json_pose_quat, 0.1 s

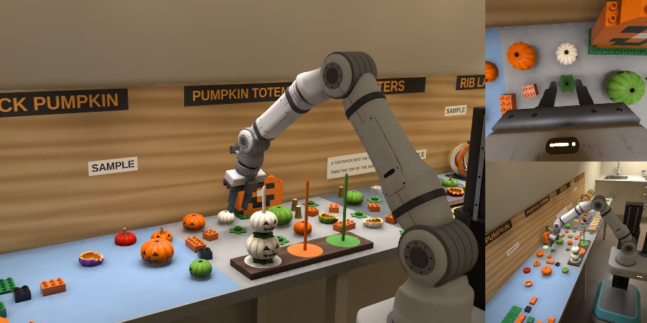R 112 -641 874, 2 -34 -94, -100 -3 0, 38. Base. Camera 867 586 1334, -52 -83 -22, -85 53 1
{"arm": {"position": [0.112, -0.641, 0.874], "rotation": [0.120, 0.708, -0.684, 0.127], "gripper": 0.038}, "base": [0.000, 0.000, 0.000]}

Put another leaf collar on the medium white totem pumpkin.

{"arm": {"position": [0.112, -0.641, 0.865]}}
